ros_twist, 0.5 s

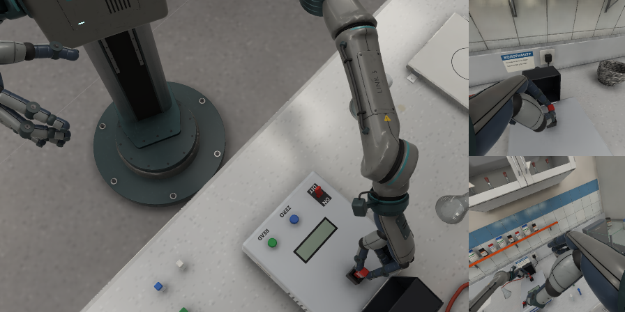R 434 -73 485, 33 84 -43, 94 -30 14, 93, tips 15 -10 122, 21 103 119, 4 105 123, -13 105 119, -28 101 98. L 775 274 147, 21 -53 -82, -89 -45 6, 0, tips 16 -36 122, 17 -59 122, 7 -33 70, -8 -29 64, -17 -31 56. Camera 770 22 1028, -30 12 -94, 37 93 0

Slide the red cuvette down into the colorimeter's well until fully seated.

right_twist: {linear: {x: 0.000, y: 0.000, z: 0.000}, angular: {x: 0.00, y: 0.00, z: 0.00}}
right_gripper: {position: 0.093}
right_thumb: {thumb_x: 0.000, thumb_y: 0.000, thumb_z: 0.000}
right_index: {index_x: 0.000, index_y: 0.000, index_z: 0.000}
right_middle: {middle_x: 0.000, middle_y: 0.000, middle_z: 0.000}
right_ring: {ring_x: 0.000, ring_y: 0.000, ring_z: 0.000}
right_little: {little_x: 0.000, little_y: 0.000, little_z: 0.000}
left_twist: {linear: {x: 0.001, y: -0.001, z: -0.024}, angular: {x: 0.00, y: 0.00, z: 0.00}}
left_gripper: {position: 0.000}
left_thumb: {thumb_x: 0.000, thumb_y: 0.000, thumb_z: 0.000}
left_index: {index_x: 0.000, index_y: 0.000, index_z: 0.000}
left_middle: {middle_x: 0.000, middle_y: 0.000, middle_z: 0.000}
left_ring: {ring_x: 0.000, ring_y: 0.000, ring_z: 0.000}
left_little: {little_x: 0.000, little_y: 0.000, little_z: 0.000}
